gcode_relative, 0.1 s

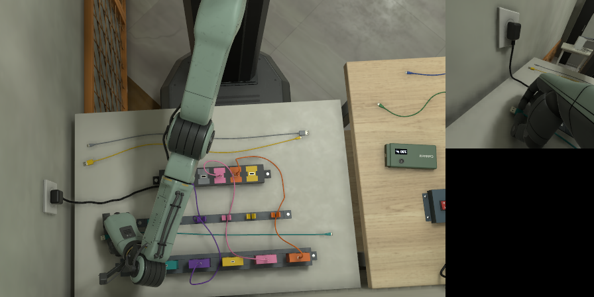R 579 -370 853, 9 -41 -91, -98 -22 0, 2, tips 22 40 128, 24 69 131, 8 54 76, -13 51 67. Base. Camera 627 -53 2269, -20 1 -98, 5 100 0

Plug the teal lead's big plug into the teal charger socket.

G91 G1 X1.3 Y-1.4 Z14.3 A-2.4 B0.0 C0.8 S0.0
M100 (thumb) 0.1 -3.2 1.1
M100 (index) 0.0 2.0 1.1
